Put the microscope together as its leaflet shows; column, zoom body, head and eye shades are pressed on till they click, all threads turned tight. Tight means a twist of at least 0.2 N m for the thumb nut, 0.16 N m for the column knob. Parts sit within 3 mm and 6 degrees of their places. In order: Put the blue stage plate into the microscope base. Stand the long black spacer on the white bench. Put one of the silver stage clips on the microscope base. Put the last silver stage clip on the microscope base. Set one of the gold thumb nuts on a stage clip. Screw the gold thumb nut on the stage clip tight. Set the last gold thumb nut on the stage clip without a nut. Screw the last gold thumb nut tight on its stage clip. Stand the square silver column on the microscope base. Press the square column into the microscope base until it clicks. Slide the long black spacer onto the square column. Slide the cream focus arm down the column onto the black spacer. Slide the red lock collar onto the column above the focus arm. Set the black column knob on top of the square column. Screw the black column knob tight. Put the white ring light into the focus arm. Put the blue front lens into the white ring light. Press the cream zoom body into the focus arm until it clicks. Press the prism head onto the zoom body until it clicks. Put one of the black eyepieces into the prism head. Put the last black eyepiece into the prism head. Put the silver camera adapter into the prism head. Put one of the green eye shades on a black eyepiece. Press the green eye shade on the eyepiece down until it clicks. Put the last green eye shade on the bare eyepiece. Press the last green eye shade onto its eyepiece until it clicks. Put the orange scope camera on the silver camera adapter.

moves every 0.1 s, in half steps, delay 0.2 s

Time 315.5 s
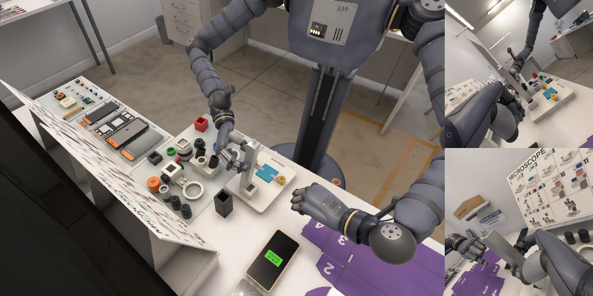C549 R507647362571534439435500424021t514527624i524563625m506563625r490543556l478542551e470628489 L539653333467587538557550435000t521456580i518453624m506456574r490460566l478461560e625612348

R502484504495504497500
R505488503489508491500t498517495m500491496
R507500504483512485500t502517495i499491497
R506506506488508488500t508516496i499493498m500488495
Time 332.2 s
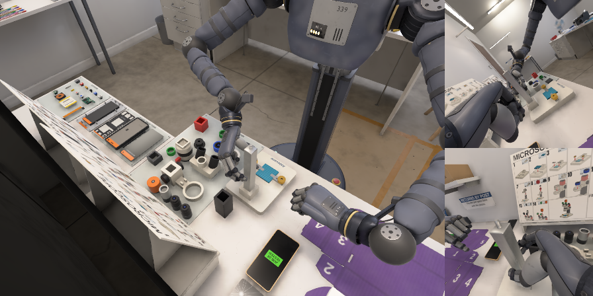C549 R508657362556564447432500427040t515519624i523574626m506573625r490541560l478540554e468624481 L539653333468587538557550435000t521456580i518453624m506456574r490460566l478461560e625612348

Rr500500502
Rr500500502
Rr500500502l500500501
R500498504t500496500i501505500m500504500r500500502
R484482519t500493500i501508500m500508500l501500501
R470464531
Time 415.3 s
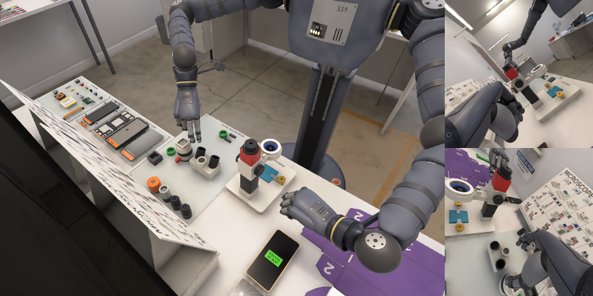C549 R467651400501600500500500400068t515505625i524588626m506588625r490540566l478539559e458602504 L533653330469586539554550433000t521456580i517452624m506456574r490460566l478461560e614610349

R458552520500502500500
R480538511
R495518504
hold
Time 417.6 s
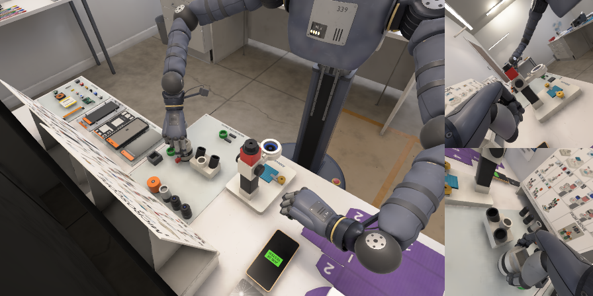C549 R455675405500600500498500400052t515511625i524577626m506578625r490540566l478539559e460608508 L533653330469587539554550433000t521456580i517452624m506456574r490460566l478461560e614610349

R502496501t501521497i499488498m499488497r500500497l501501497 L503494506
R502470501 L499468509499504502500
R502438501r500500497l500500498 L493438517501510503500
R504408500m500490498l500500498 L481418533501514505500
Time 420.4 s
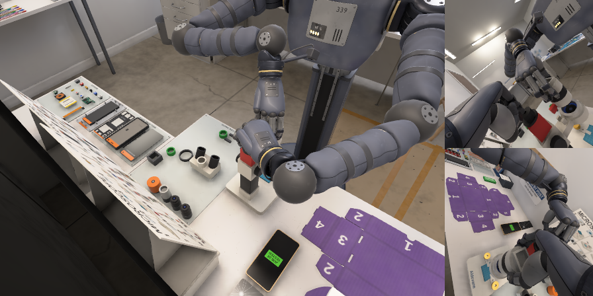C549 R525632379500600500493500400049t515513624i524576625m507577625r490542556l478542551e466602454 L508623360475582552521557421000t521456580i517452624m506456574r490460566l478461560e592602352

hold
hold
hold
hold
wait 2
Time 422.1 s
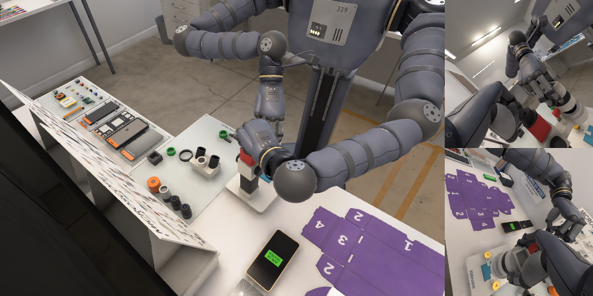C549 R526635379498600500493500400049t515513624i524576625m507577625r490542556l478542551e467603454 L509623360475582552521557421000t521456580i517452624m506456574r490460566l478461560e593601352

R501510503
R501506503
hold
hold
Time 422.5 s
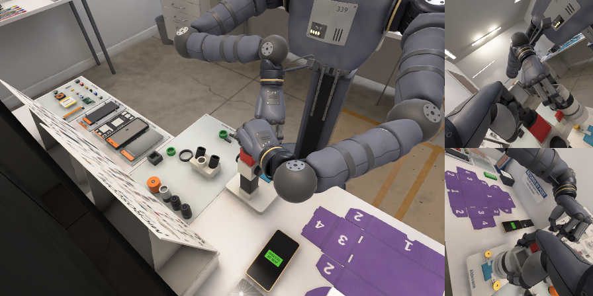C549 R526637379497600500493500400049t515513624i524576625m507577625r490542556l478542551e467604454 L509623360475582552521557421000t521456580i517452624m506456574r490460566l478461560e593601352

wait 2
Rt502534492i498484497m499483495r500501500l500500501 L503508502
R503500502t504548483i497476494m499476491 L504516500
R503508502t505549482 L505522499
R503516502t505550481i497474493m499474490l501500500 L506528497
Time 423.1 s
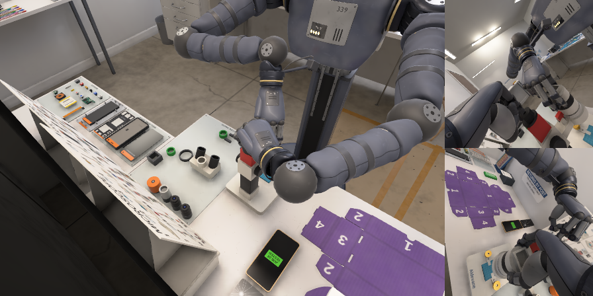C549 R526638378497600500493500400048t515513624i524576625m506576625r490542556l478542551e467604454 L509624360475582552521557421000t521456580i517452624m506456574r490460566l478461560e593601352

R501524503 L504534498i500502499
R499532502 L503536499i501503499
R499536502 L502536501i501504499
R497538501 Li501507498
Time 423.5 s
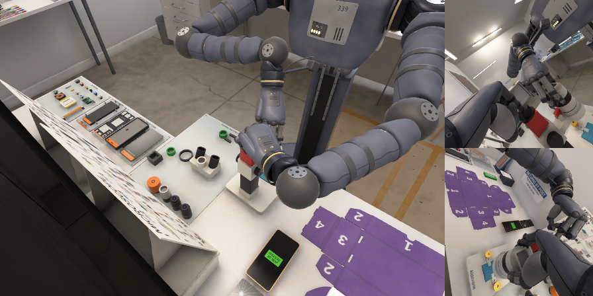C549 R526638379497600499493499400047t515514624i523575625m505576625r490543556l478542551e467605455 L509625359474581553521558421000t521456580i516446626m506456574r490460566l478461560e592602353

R499538502m500475492l500500499 Li502509498
Li502511497
Li502512497
Li502514496
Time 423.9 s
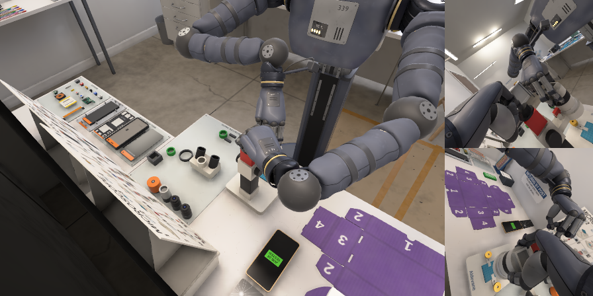C549 R526639378497600498493498400047t514513624i523575625m505576625r490543556l478542551e468606455 L510626358473580553521559422000t521456580i516442627m506456574r490460566l478461560e591602353

L497532505i502515496
hold
Li503515495
R497534501t505548484i498476494m501477493 Li503516495
R499522502t505543487i498478495m501479494 L499528506i503518494
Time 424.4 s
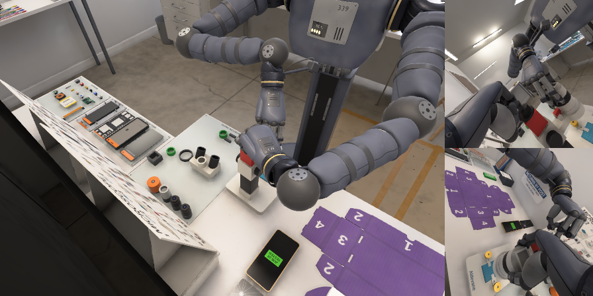C549 R526639378497600498493498400047t514513624i523575625m505576625r490543556l478542551e468606455 L510625358473580553520559422000t521456580i516444627m506456574r490460566l478461560e591602353

R499508502t504540489i498480496m500481495 L499522509i503519493
R499498502t504538490i498481496m500482495 L500516507i503519493
R501490503t503536491i498482496 L500510507i504520492
R501488503t503534492m500483495 L502508508i503520491
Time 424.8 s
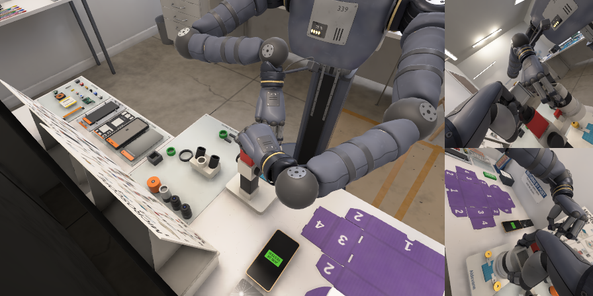C549 R526638379497600499493499400047t514513624i524575625m506576625r490543556l478542551e468606454 L509625359474581553520558421000t521456580i517448626m506456574r490460566l478461560e591602353

Ri498483496e497488498 L506508506
Rt503532492 L506510501
hold
hold
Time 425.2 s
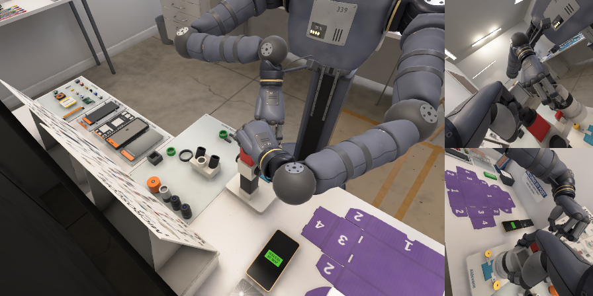C549 R526638379497600500493500400048t514514624i524576626m506577626r490543556l478542551e467605454 L508624360475581553521558421000t521456580i518454624m506456574r490460566l478461560e592602352

Rt503531493 L506502501
R503498502t502524496i499487498m500487497 L507496504
Rt501508499i500496499m500496499 L507496504i502509496
R503496502t500500499i500501500m500501500
Rt500499500i500503500m500503500
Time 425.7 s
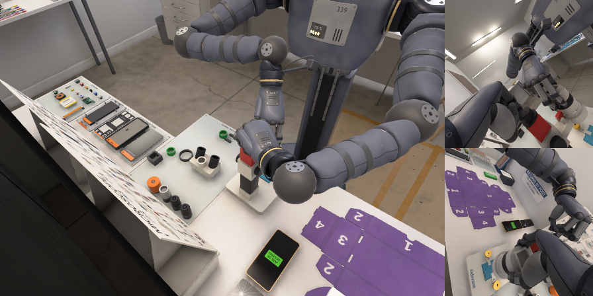C549 R526638379497600500493500400048t514513624i524576626m506577626r490543556l478542551e467604454 L508623360475581552521557421000t521456580i519461621m506456574r490460566l478461560e593602352

Rt500498500i500504500m500504500 Li500501499
Rt500497500i500504500m500504500 Li500498501
Rt500492500i500509500m500509500r500499502l501498504 Li499497501
Rt500495500m500506500r500498506l500499503
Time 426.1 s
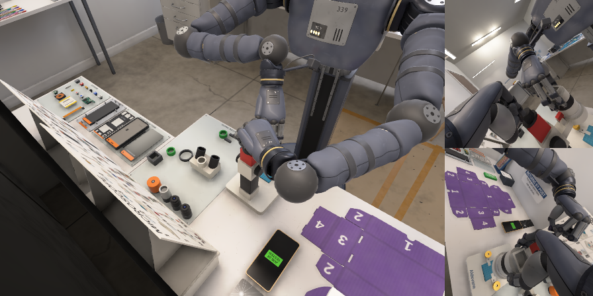C549 R526637379497600500493500400054t514510624i524578626m506580626r490543556l478542551e467604454 L509623360475582552521557421000t521458581i518459622m506456574r490460566l478461560e593602352

Rr500499504l501498506 Li500498501
Rt501501500l500499503
Rr500500502l500500502
Rl500500502 Li499498501
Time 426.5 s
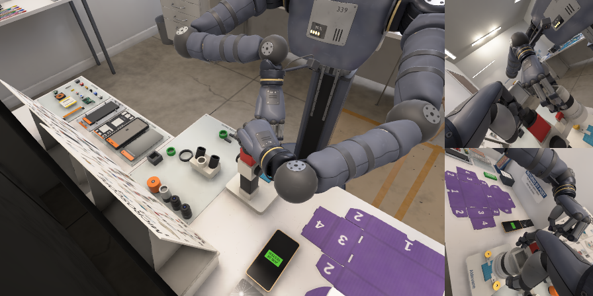C549 R526637378497600500493500400067t514505624i524587626m506587626r490541561l478540554e467604454 L509623360475582552521557421000t521457581i518456623m506456574r490460566l478461560e593602352

Rr500500502 Li499498501
Rr500500502
Rr500500502l501500502 Li500498501
Rr500500502
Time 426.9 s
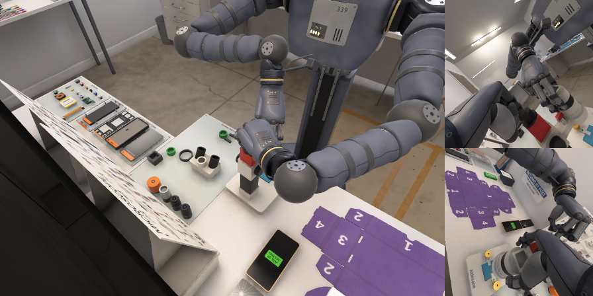C549 R526637379497600500493500400067t515506624i524587626m506587626r490541563l478539558e467604454 L509623360475582552521557421000t521456580i517454624m506456574r490460566l478461560e593602352

hold
Rr500499501
R502504504r500499501
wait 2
R502500501
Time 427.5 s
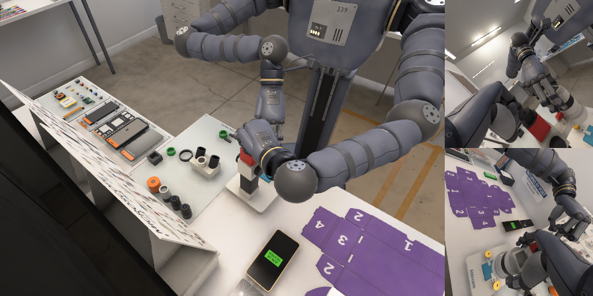C549 R526637379497600500493500400066t515506624i524587626m506587626r490540566l479539560e467604454 L509623360475582552521557421000t521456580i518453624m506456574r490460566l478461560e593602352

hold
R502484501t500498500i500503499m500503499
R502458504i500503499
R502432504i500502500
R503418502499504502500
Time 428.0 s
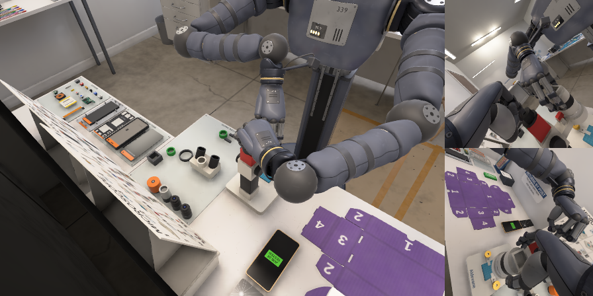C549 R526635379497600500493500400069t515505624i524589625m506589625r490540566l479539560e467603454 L509623360475582552521557421000t521456580i518453624m506456574r490460566l478461560e593602352

R503408502501508503500
R503398502501510503500e506434469
R498394503501512503500e506430474
R488394505501514503500e507430481
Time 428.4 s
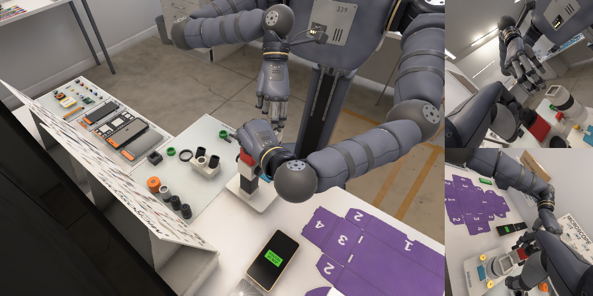C549 R526617379496600500489500401071t515504624i524590625m506590625r490540566l479539560e467594449 L509623360475582552521557421000t521456580i518453624m506456574r490460566l478461560e593602352

R463428511501516505500
R434486517501518505500
R418542522501520505500 L501502505
R419572520501520505500
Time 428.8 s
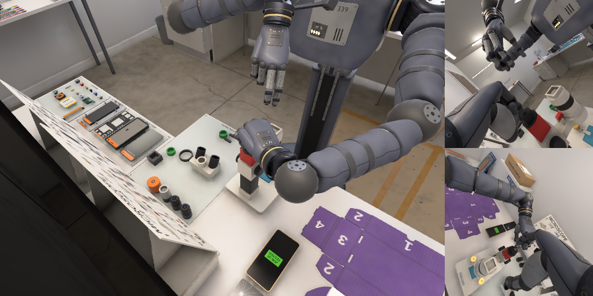C549 R521599380493600501478500402071t515504624i524590625m506590625r490540566l479539560e468580446 L509623360475582552521557421000t521456580i518453624m506456574r490460566l478461560e593602352

R427584518503522506500
R433586516503524506500
R435586516503524506500
R435588516503522506500
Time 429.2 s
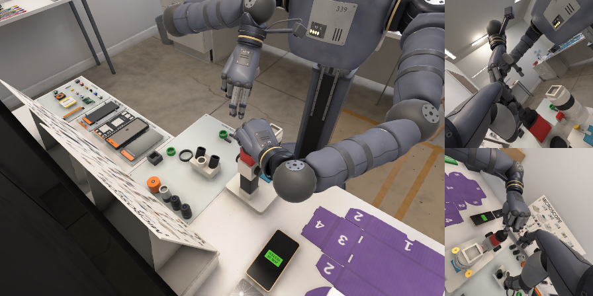C549 R503613383490599504463500407071t515504624i524590625m506590625r490540566l479539560e462587457 L509623361475582552521557421000t521456580i518453624m506456574r490460566l478461560e593602352

R433588516503522506500e494536538
R433588516503520506500e495530536
R437588517502518504500e499534534
R444592513502516504500e502536529
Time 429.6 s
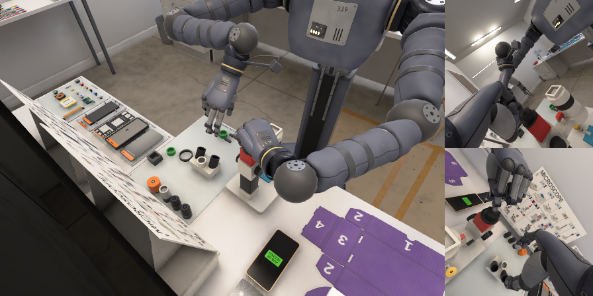C549 R488632386487599509448500414071t515504624i524590625m506590625r490540566l479539560e459596467 L509623360475582552521557421000t521456580i518453624m506456574r490460566l478461560e593602352

R449596512502516504500e505536519
R456600512502514504500e509538512
R470596508501510503500e511538504
R485582505501508503500
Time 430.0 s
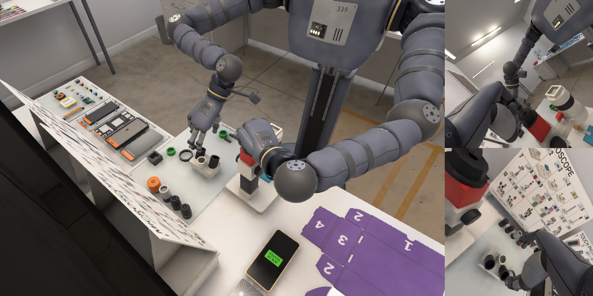C549 R476651388485598513438501421071t515504624i524590625m506590625r490540566l479539560e459602474 L509623360475582552521557421000t521456580i518453624m506456574r490460566l478461560e593602352

R496554502
R502524501499502502500
hold
hold
